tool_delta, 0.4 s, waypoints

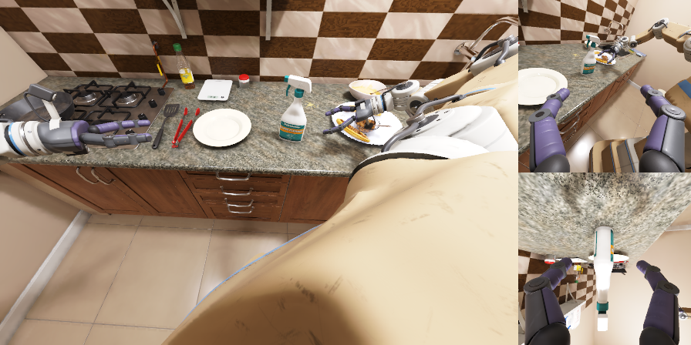R 270 433 556, -78 59 22, -28 -2 -96, 100, tips 0 -58 146, 0 58 147. L -252 251 296, 87 24 44, 50 -35 -79, 110, tips 0 63 146, 0 -63 147. Camera 553, 0 81 58, 100 0 0

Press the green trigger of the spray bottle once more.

R498500500500500500501t500500500i500501500 L500500500500500500501t500500500i500499500
